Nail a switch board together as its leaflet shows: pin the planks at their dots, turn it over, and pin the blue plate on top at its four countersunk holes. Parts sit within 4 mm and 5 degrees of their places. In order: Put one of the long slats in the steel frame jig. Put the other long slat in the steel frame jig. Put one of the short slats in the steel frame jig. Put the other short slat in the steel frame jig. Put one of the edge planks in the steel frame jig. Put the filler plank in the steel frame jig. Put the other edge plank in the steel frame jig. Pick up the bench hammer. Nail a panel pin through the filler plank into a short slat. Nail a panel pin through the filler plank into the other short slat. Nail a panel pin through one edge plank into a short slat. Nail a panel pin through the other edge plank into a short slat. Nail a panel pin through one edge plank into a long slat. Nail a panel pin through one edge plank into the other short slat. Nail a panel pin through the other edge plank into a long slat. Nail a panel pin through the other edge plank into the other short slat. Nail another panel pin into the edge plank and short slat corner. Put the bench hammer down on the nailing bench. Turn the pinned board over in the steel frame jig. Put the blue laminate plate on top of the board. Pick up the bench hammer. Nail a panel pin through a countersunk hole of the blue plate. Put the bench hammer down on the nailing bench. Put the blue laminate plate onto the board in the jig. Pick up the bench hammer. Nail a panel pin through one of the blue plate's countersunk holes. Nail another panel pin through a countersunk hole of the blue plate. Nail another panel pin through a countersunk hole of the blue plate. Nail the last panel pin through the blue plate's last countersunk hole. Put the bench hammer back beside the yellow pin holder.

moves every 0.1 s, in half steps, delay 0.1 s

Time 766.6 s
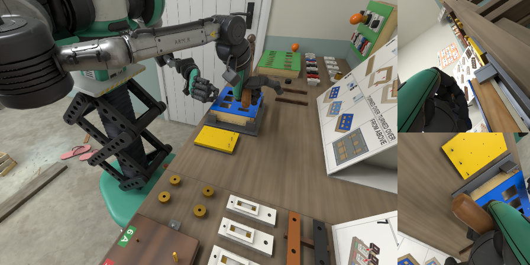C539 R544563364591541506460584537015t521510621i521541563m505540564r490533561l481530566e438522315 L512578392586515452548500587000t517460607i520450608m506456569r490459561l479460556e450578512

hold
L497504501489502506500
L496508500478502510500
L496508500482502507500
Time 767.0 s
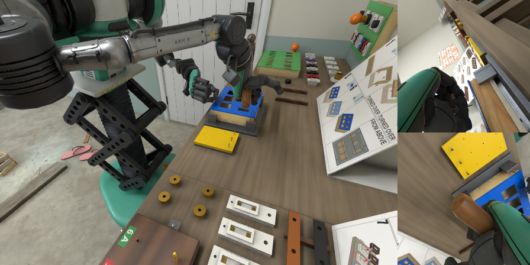C539 R544563363591541506460584538015t521510621i521541563m505540564r490533561l481530566e438522315 L512578392586515451549503587000t517460607i520450608m506456569r490459561l479460556e450577513

L497504501
hold
L500504500
L500504500
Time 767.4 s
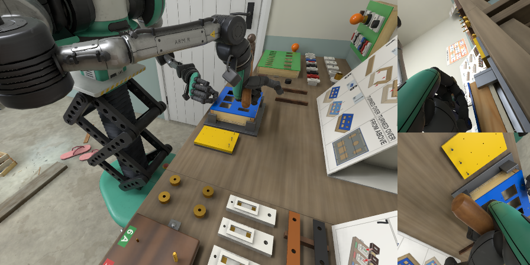C539 R544563364591541506460584537015t521510621i521541563m505540564r490533561l481530566e438522315 L512580392585514449550511586000t517460607i520450608m506456569r490459561l479460556e450577514

L499506502
L499508502
L500512500
L500514500
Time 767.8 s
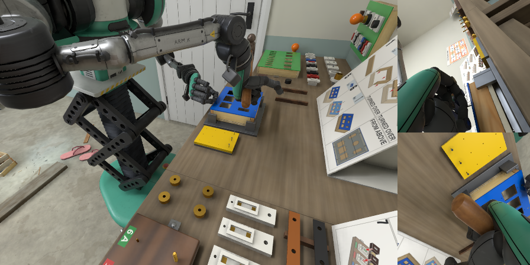C539 R544563364591541506460584537015t521510621i521541563m505540564r490533561l481530566e438522315 L512580392585514449550511586000t516460607i520449608m506456569r490459561l479460556e450577515

L500514500
hold
hold
Li500501499
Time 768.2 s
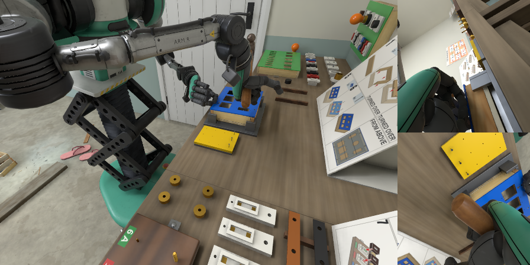C539 R544563364591541506460584537015t521510621i521541563m505540564r490533561l481530566e438522315 L511582392585513449550511586000t517460606i520450607m506456569r490459561l479460556e450577515

hold
hold
R500496496 L502484501504500502500t501499499i500501499
R500494491506502501500 L502464501507502505500t501502499i499496500m500500502r500500502l500500502
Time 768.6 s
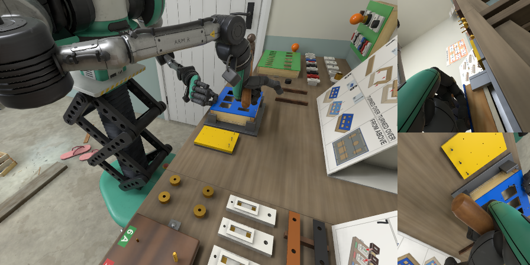C539 R544563364591541506460584537015t521510621i521541563m505540564r490533561l481530566e438522315 L512582392585514449550511586000t516460606i520449607m506456569r490459561l479460556e450577515

R497490486506504501500 L503460499514506513500t501506500i499492500m500501503r500501503
R496488485505506502500 L503474499522510520500t501507500i499491500m500501504r500501504e552490501
R497488481504506502500 L503484499524512526500m500500502l500500502e567486497
R499488478504506500500 L503486499526512526500m500499502e573484493
